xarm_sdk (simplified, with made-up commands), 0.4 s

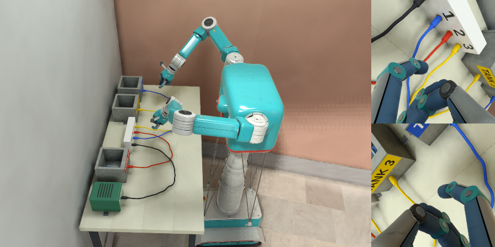R 462 -412 161, 53 -3 -85, -85 6 -53, 0, tips 0 24 80, 17 0 123, 0 -6 96, -17 0 123. L 497 -42 162, 51 -24 -83, 86 7 51, 0, tips 0 -23 79, 17 0 124, 0 6 96, -17 0 124. Base. Camera 427 1278 1373, -6 -74 -67, -100 5 3
right.set_servo_cartesian([462.3, -412.4, 161.4, -148.2, 0.4, -94.1])
right.set_gripper_position(0)
right.move_thumb(0.0, 23.5, 79.6)
right.move_index(16.7, 0.0, 123.0)
right.move_middle(0.0, -5.9, 96.1)
right.move_ring(-16.7, 0.0, 122.7)
left.set_servo_cartesian([497.0, -42.0, 162.1, 148.3, 13.7, 86.2])
left.set_gripper_position(0)
left.move_thumb(0.0, -23.1, 79.4)
left.move_index(17.1, 0.0, 123.5)
left.move_middle(0.0, 6.2, 96.1)
left.move_ring(-17.2, 0.0, 123.5)
base.move(0.0, 0.0, 0.0)

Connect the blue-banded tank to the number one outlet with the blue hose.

finish()
